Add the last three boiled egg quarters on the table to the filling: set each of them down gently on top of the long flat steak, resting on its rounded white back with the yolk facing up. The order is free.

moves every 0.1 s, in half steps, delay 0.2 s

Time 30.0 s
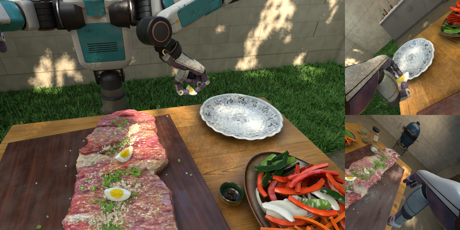C534 R417536344500600500519500402093t515490622i521603619m504605623r487605619l472601598e345529393 L506586394501600500403501475002t518469605i519437604m507468573r492471566l483469559e538512438

L403500454499528502500
L403500454500528500500
L403502454500526500500
L405506455499524502500e425502454
L408512457499522502500e424506458
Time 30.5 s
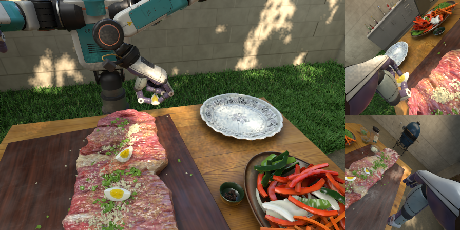C534 R417536344500600500519500402093t515490622i521603619m504605623r487605619l472601598e345529393 L481586382501600501400501499002t518469604i519437604m507468573r492471566l483469559e517511421

L424514463499518502500e434514465
L441516472499512502500e449514475
L469510486499506502500
hold
R501496503
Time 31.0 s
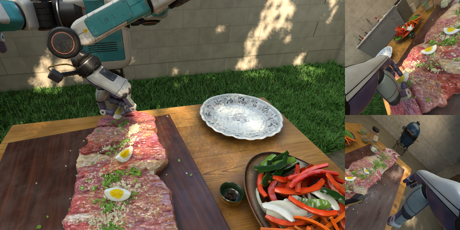C534 R417536343500600500519500402093t515490622i521603619m504605623r487605619l472601598e345529393 L460590372500600501401500515002t518469604i519437604m507468573r492471566l483469559e501514412

hold
hold
hold
L501498498
hold
